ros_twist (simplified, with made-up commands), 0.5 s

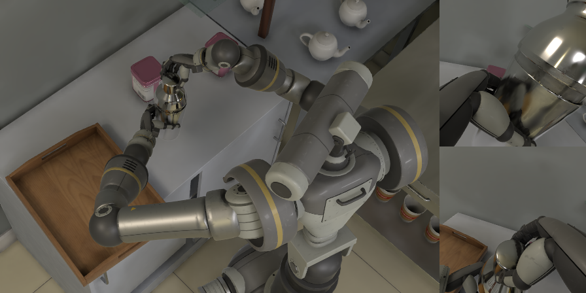R 605 154 333, -10 48 -87, 97 24 2, 42, tips 12 12 104, 17 65 105, 3 67 105, -11 62 102, -24 61 92. L 605 158 178, 12 -93 -35, -99 -13 0, 78, tips 11 5 104, 17 -88 105, 3 -82 106, -11 -81 102, -23 -80 90. Camera -335 620 1715, 43 -30 -85, -47 -88 8

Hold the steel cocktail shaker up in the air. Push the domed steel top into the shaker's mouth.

right_twist: {linear: {x: -0.001, y: -0.002, z: -0.028}, angular: {x: 0.02, y: -0.02, z: 0.00}}
right_gripper: {position: 0.027}
right_thumb: {thumb_x: 0.000, thumb_y: 0.000, thumb_z: 0.000}
right_index: {index_x: 0.000, index_y: 0.000, index_z: 0.000}
right_middle: {middle_x: 0.000, middle_y: 0.000, middle_z: 0.000}
right_ring: {ring_x: 0.000, ring_y: 0.000, ring_z: 0.000}
right_little: {little_x: 0.000, little_y: 0.000, little_z: 0.000}
left_twist: {linear: {x: -0.001, y: -0.003, z: -0.001}, angular: {x: -0.02, y: 0.01, z: 0.00}}
left_gripper: {position: 0.063}
left_thumb: {thumb_x: 0.000, thumb_y: 0.000, thumb_z: 0.000}
left_index: {index_x: 0.000, index_y: -0.002, index_z: -0.001}
left_middle: {middle_x: 0.000, middle_y: 0.000, middle_z: 0.000}
left_ring: {ring_x: 0.000, ring_y: 0.000, ring_z: 0.000}
left_little: {little_x: 0.000, little_y: 0.000, little_z: 0.000}
